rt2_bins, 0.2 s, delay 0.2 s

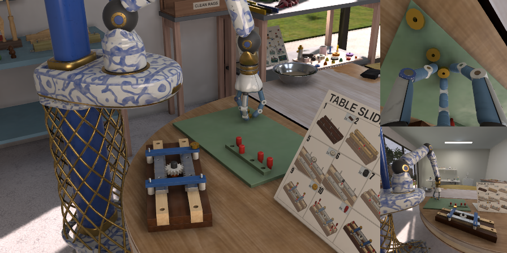R 433 158 786, 0 0 -100, 91 -42 0, 29, tips 0 -22 147, 20 11 146, -19 12 147. Base. Camera 937 -1207 1426, -43 80 -42, 89 45 -4

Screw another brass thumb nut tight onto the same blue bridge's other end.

0 128 128 128 128 128 128 244 128 129 127 126 127 127 130 128 127 128 128 128
